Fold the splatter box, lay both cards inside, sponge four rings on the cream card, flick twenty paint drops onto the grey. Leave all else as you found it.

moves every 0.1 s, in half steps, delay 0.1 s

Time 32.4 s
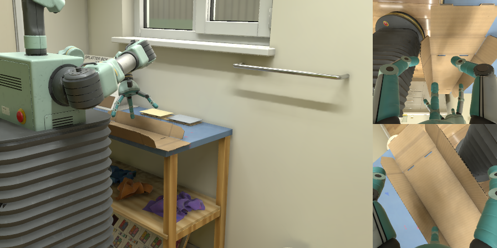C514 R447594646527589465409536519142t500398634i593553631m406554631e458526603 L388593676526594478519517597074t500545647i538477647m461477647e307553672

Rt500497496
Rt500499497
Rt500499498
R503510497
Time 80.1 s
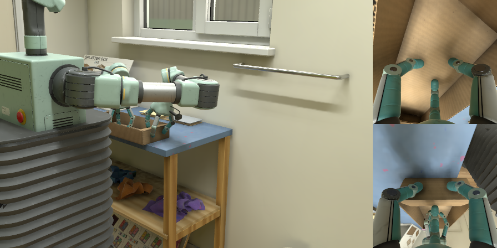C514 R470605627476595521408484465060t500464647i532517647m464521647e514551549 L428612664500600501467499594055t500539646i529483645m471483645e360564678

R494518504475500471500t500506498i492497498m508495498
R495518502478500474500
R497518503480500479500t500505498i493497498m511494498
R497516501483500483500t500505499
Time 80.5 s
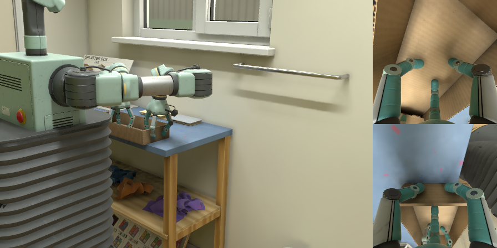C514 R470607627491599508406494467052t500468646i528514645m467519646e509544560 L428612664500600501467499594055t500539646i529483645m471483645e360564678

R497514501487500484500t500505499i494499499m507497499
R497510501492500488500t500506499i493498499m506497499
Rt500507499i492497498m506496499
Rt500508498i491497497m505496499
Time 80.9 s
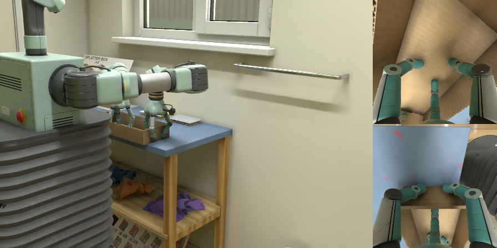C514 R471609627499600501406500467043t500471645i525512645m473516645e506542566 L428612664500600501467499594055t500539646i529483645m471483645e360564678

Rt500509498i490496497m506496499
Rt500509498i490496497m507495499
Rt500507498i492497498m506496499
Rt500504499i496500500m502498500
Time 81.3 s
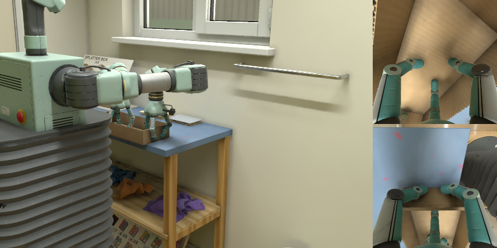C514 R471610627500600500406500467035t500474645i521509644m476514645e506541567 L428612664500600501467499594055t500539646i529483645m471483645e360564678

Rt500505499i497501500
R497498501506498507500t500512496i488496495m510493496
R500498500513498516500t500513495i487495494m511492495
R501496498518500520500t500516494i484493493m514491494
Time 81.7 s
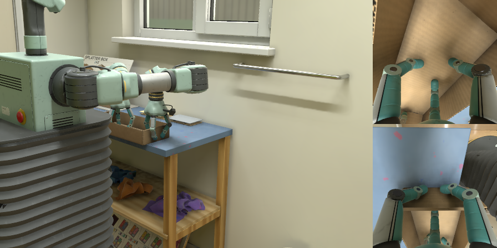C514 R471610627499600502406499467032t500476645i520508644m477513645e506542566 L428612664500600501467499594055t500539646i529483645m471483645e360564678

R499496497516500519500t500515494m513492494
R499494497513500516500t500515494i487496495m514490493
R499494497510498513500t500515494i488498496m517488492
R499494497510498513500t500515494i488498496m518487491
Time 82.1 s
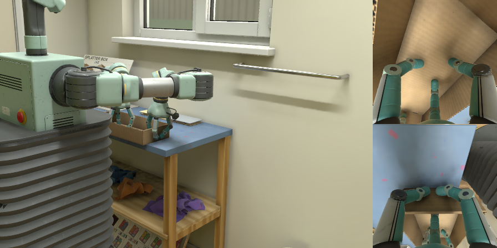C514 R472610626489599510406493467023t500481644i514503641m479512645e510546559 L428612664500600501467499594055t500539646i529483645m471483645e360564678

R498494499511498511500t500516493i487498495m519486490
R499494497509500510500t500517492i486498494m522485487
R499494497509500510500i482495490m525486486
R498494499t500516492i482495490m527485485
